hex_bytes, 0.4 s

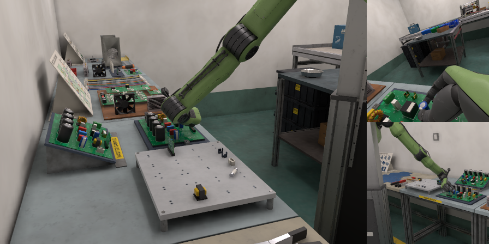R -13 405 1171, -36 61 70, 89 0 45, 5, tips 18 33 124, 18 60 126, 6 45 62, -10 43 56. Base. Camera 414, -1 33 94, 100 2 0

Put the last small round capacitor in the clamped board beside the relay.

7F9803819800800800FFF800800800800800800800800800800800800800800800
